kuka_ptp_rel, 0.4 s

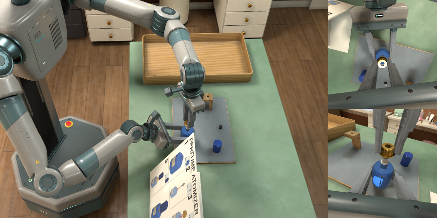R joints 42 31 -61 105 -154 41 29, 705 -9 46, 67 58 -47, 66 -75 0, 55. L joints 81 7 -76 67 -103 98 -76, 703 -12 133, 0 0 -100, -72 70 0, 26. Torso joints 694. Base. Camera 946 -913 1342, -23 59 -77, 93 37 1

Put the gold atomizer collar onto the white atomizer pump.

R: GRIP(44.9)
L: PTP_REL {A1 -1.15, A2 0.05, A3 -0.67, A4 -0.10, A5 -0.73, A6 -1.24, A7 -0.12}
L: GRIP(16.4)
